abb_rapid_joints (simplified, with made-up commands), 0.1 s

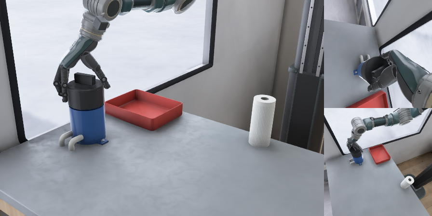R joints 29 34 -17 71 21 -77 45, 589 -378 952, -18 16 -97, 73 -64 -24, 92, tips 15 -8 124, 21 101 126, 4 97 125, -12 95 122, -28 96 107. Torso joints 904. Base. Camera 1200 313 1298, -74 -54 -40, -60 80 2
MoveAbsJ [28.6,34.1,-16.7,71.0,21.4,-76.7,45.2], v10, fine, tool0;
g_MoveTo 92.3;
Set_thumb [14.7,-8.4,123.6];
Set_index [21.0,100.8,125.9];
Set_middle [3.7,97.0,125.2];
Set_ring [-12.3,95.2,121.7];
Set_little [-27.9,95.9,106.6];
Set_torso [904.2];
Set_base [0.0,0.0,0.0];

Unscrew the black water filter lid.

MoveAbsJ [28.8,38.9,-20.0,70.1,36.5,-67.8,17.0], v200, fine, tool0;
g_MoveTo 77.5;
Set_thumb [16.2,35.7,123.9];
Set_index [20.0,82.3,129.4];
Set_middle [4.5,84.5,125.0];
Set_ring [-12.3,95.7,121.7];
Set_little [-27.9,95.9,106.7];
Set_base [-0.2,0.1,0.0];
